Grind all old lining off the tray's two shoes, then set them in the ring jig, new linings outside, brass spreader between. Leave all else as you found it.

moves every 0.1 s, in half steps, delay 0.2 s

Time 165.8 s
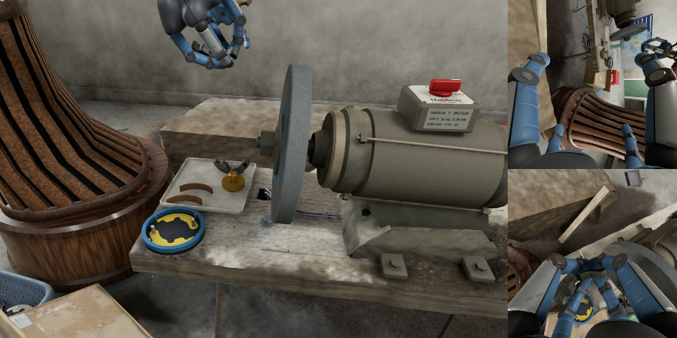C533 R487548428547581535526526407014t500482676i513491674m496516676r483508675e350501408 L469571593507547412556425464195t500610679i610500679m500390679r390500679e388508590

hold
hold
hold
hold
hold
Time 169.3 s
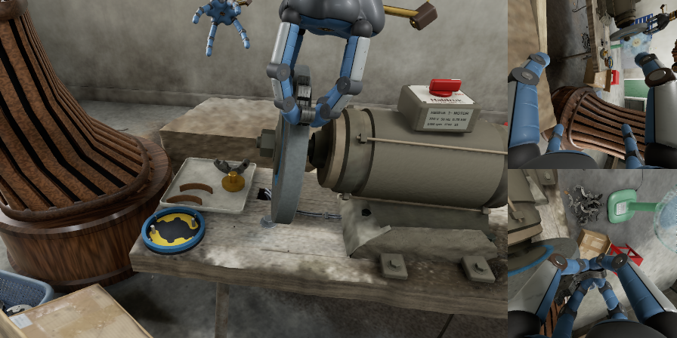C533 R518550358480594471418468452013t500482676i513491674m497516676r484508675e427483374 L469571593507547412556425464195t500610679i610500679m500390679r390500679e388508590

hold
R498496501
hold
hold
hold
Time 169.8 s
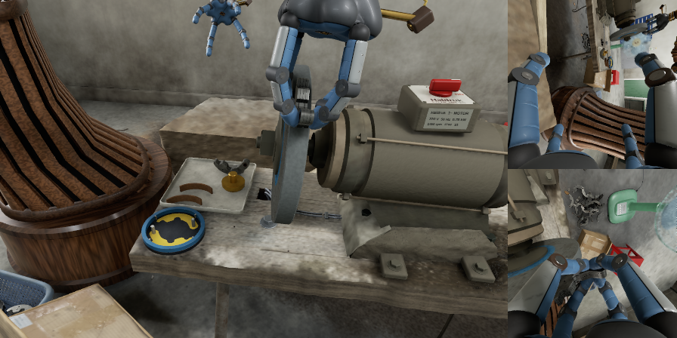C533 R518550358481594471418468452013t500482676i513491674m497516676r484508675e427483374 L469571593507547412556425464195t500610679i610500679m500390679r390500679e388508590

hold
hold
hold
hold
hold
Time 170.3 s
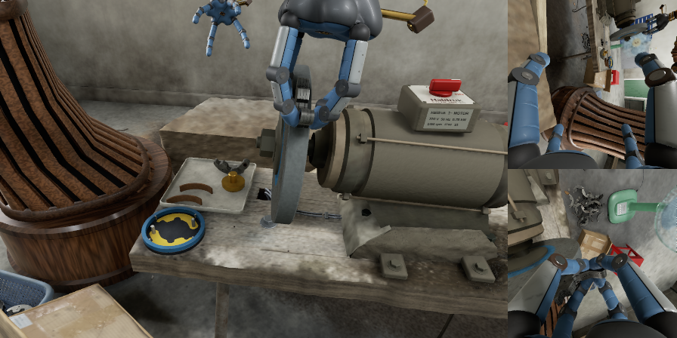C533 R518550358481594471418468452013t500482676i513491674m497516676r484508675e427483374 L469571593507547412556425464195t500610679i610500679m500390679r390500679e388508590

hold
hold
hold
hold
hold
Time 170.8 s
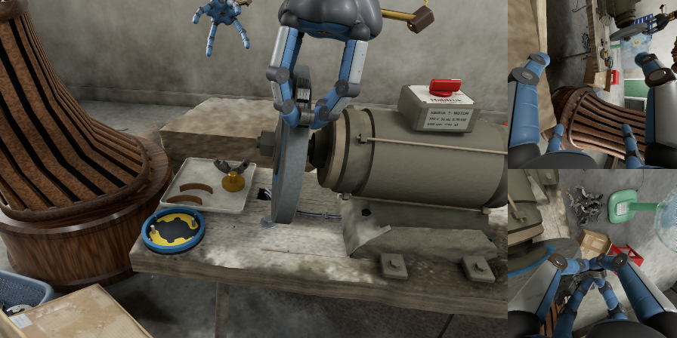C533 R518550358481594471418468452013t500482676i513491674m497516676r484508675e427483374 L469571593507547412556425464195t500610679i610500679m500390679r390500679e388508590

hold
hold
hold
hold
hold
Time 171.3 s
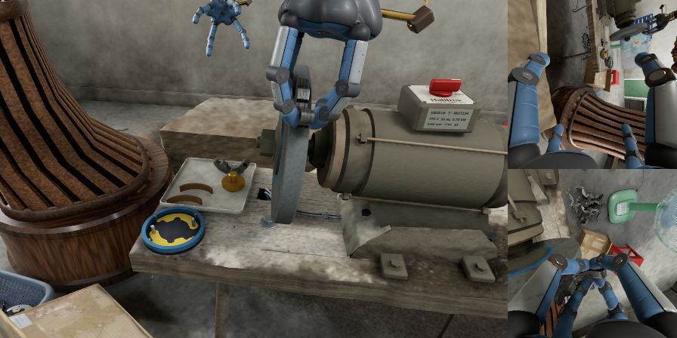C533 R518550358481594471418468452013t500482676i513491674m497516676r484508675e427483374 L469571593507547412556425464195t500610679i610500679m500390679r390500679e388508590

Ri477512484m501473482r524490484
hold
hold
hold
hold
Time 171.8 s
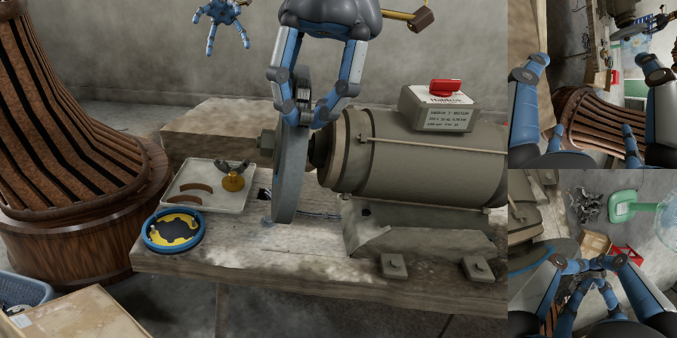C533 R518550358481594471418468452013t500482676i513491674m496516676r484508675e427483374 L469571593507547412556425464195t500610679i610500679m500390679r390500679e388508590

hold
hold
hold
hold
hold
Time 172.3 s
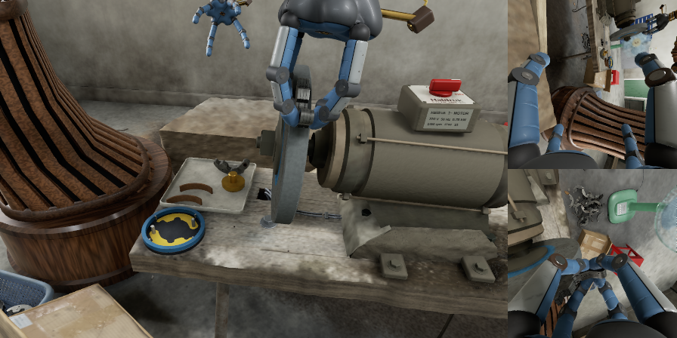C533 R518550358481594471418468452013t500482676i513491674m496516676r484508675e427483374 L469571593507547412556425464195t500610679i610500679m500390679r390500679e388508590

hold
hold
hold
hold
hold
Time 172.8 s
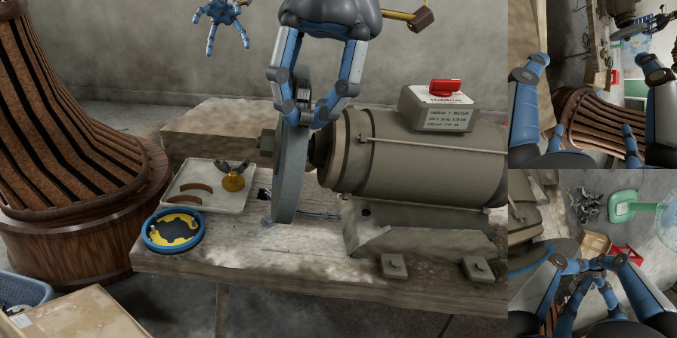C533 R518550358481594471418468452013t500482676i513491674m496516676r484508675e427483374 L469571593507547412556425464195t500610679i610500679m500390679r390500679e388508590

hold
hold
hold
hold
hold
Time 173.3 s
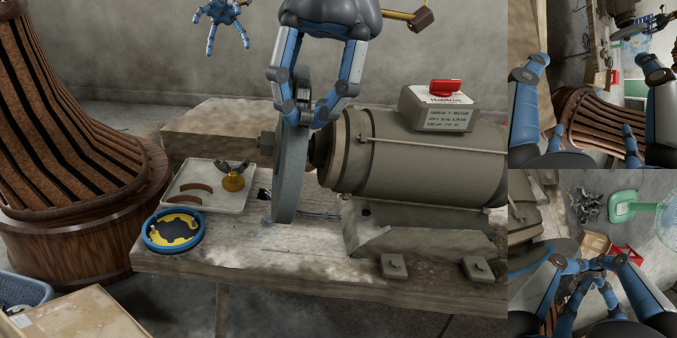C533 R518550358481594471418468452013t500482676i513491674m496516676r484508675e427483374 L469571593507547412556425464195t500610679i610500679m500390679r390500679e388508590

hold
hold
hold
hold
hold
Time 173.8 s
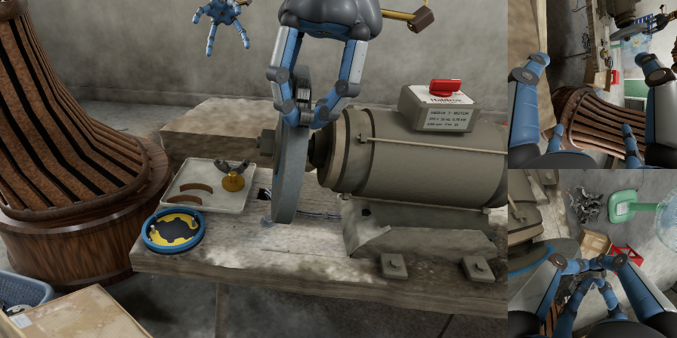C533 R518550358481594471418468452013t500482676i513491674m496516676r484508675e427483374 L469571593507547412556425464195t500610679i610500679m500390679r390500679e388508590

hold
hold
hold
hold
hold
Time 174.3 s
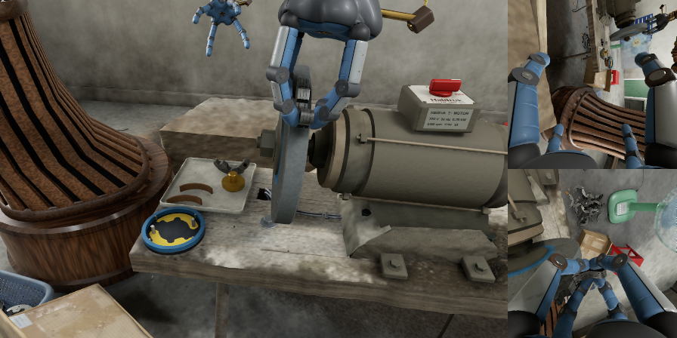C533 R518550358481594471418468452013t500482676i513491674m496516676r484508675e427483374 L469571593507547412556425464195t500610679i610500679m500390679r390500679e388508590

hold
hold
hold
hold
hold
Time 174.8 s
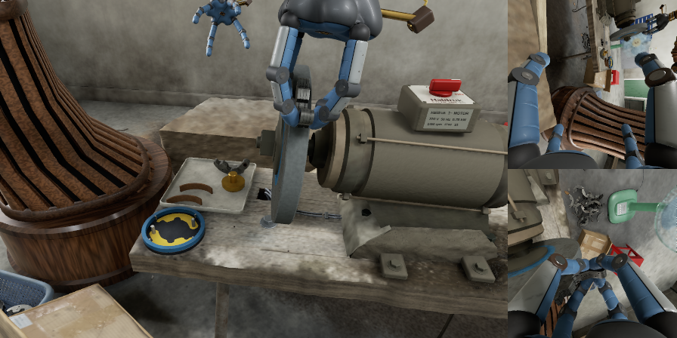C533 R518550358481594471418468452013t500482676i513491674m496516676r484508675e427483374 L469571593507547412556425464195t500610679i610500679m500390679r390500679e388508590

hold
hold
R497498503500502497500
R498500504502506496500
R497500505t501520487i478513484m501474482r524489484
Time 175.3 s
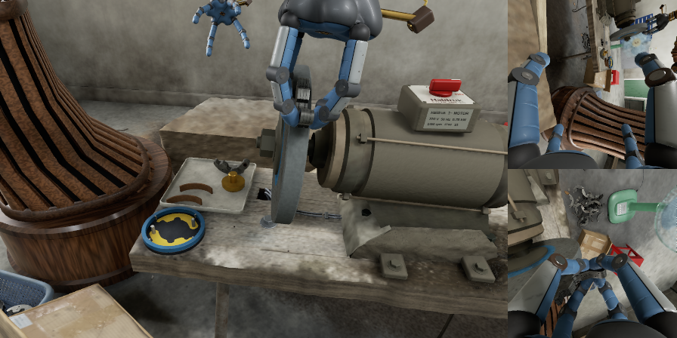C533 R518550358481594471418469453013t500482676i513491674m496516676r484508675e426483374 L469571593507547412556425464195t500610679i610500679m500390679r390500679e388508590

hold
R497498503
R498498501
hold
hold
